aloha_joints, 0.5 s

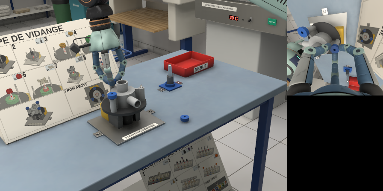R joints -25 49 54 2 80 61, 534 278 126, -20 1 -98, 79 -59 -17, 19, tips 0 -20 147, 14 11 146, -14 7 145. Torso joints 274. Base. Camera -247 751 514, 72 -54 -44, -62 -78 -5
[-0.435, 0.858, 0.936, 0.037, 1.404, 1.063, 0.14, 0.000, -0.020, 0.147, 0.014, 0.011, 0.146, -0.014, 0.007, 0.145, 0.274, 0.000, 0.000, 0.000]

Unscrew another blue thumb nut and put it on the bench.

[-0.436, 0.866, 0.919, 0.037, 1.415, -0.115, 0.03, 0.000, -0.009, 0.143, 0.005, 0.003, 0.141, -0.005, 0.003, 0.141, 0.274, 0.000, 0.000, 0.000]
